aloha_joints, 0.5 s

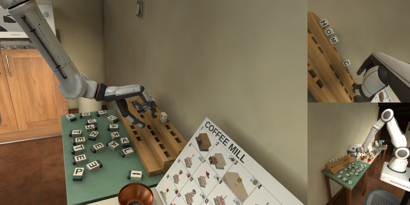R joints -1 25 129 30 -54 -21, 710 -45 159, 53 -39 -75, 85 22 48, 20, tips 21 38 176, 22 96 178, 9 62 105, -14 57 94, -30 55 85. Torso joints 518. Base. Camera 424 -747 620, 36 81 -46, 93 -36 8
[-0.015, 0.431, 2.253, 0.519, -0.944, -0.362, 0.15, 0.021, 0.038, 0.176, 0.022, 0.096, 0.178, 0.009, 0.062, 0.105, -0.014, 0.057, 0.094, -0.030, 0.055, 0.085, 0.518, 0.000, 0.000, 0.000]

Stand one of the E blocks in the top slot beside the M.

[-0.055, 0.325, 2.385, 1.219, -0.843, -0.323, 0.15, 0.021, 0.039, 0.176, 0.022, 0.096, 0.178, 0.009, 0.062, 0.105, -0.014, 0.057, 0.094, -0.030, 0.055, 0.085, 0.518, 0.000, 0.000, 0.000]
